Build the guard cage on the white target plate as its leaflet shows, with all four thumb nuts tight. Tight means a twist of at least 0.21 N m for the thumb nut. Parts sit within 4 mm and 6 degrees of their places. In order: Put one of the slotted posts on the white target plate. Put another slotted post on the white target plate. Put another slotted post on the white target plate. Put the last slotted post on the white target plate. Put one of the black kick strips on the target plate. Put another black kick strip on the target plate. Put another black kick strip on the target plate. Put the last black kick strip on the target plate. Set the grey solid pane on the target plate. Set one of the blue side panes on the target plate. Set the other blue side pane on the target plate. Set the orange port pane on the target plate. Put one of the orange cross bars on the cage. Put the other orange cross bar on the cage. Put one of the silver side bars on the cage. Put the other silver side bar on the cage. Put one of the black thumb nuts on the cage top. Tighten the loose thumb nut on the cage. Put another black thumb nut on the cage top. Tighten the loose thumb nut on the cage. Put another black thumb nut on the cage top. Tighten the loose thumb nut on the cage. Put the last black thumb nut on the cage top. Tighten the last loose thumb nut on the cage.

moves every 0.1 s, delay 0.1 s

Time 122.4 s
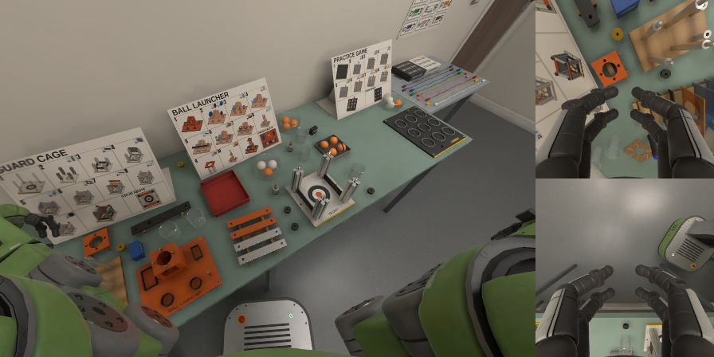C554 R650636288500600500415500448029t519477646i518523647m482523647r482477647e583597259 L344642294501600500508500400017t518516647i518483646m482484647r482516647e409600259

L462507446500486501500
L463509450499485501500
L467512457499486501500
L477515471500490501500
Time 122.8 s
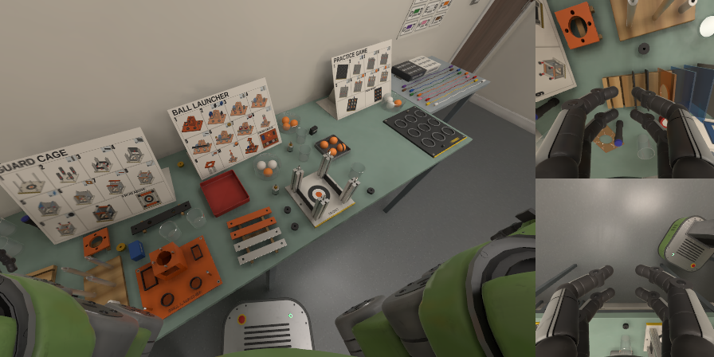C554 R650636288500600500415500448029t519477646i518523647m482523647r482477647e584597259 L328645271501600500528500404017t518516647i518483646m482484647r482516647e399600252

L488516484500495501500
L496510494
hold
hold
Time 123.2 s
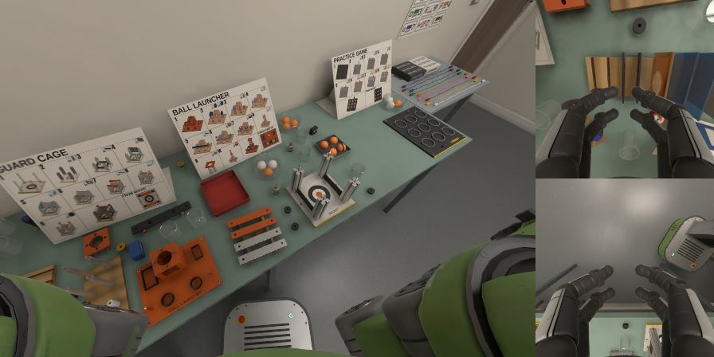C554 R650636288500600500415500448029t519477646i518523647m482523647r482477647e584597259 L321652263501600500537500407017t518516647i518483646m482484647r482516647e395602249

hold
hold
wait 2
L501500500
hold
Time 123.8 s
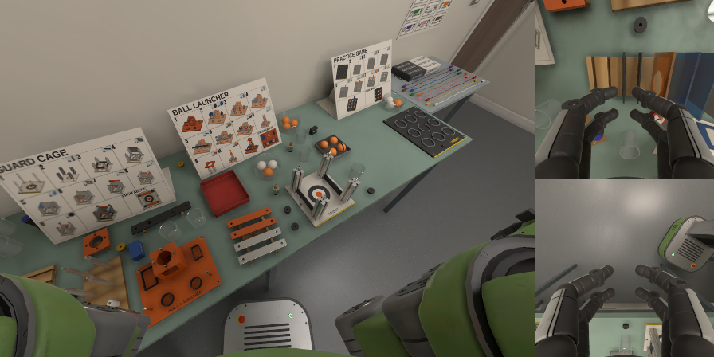C554 R650636288500600500415500448029t519477646i518523647m482523647r482477647e584597259 L321652263500600500537500407017t518516647i518483646m482484647r482516647e395602249

hold
hold
L494505498500499500500
L488512498
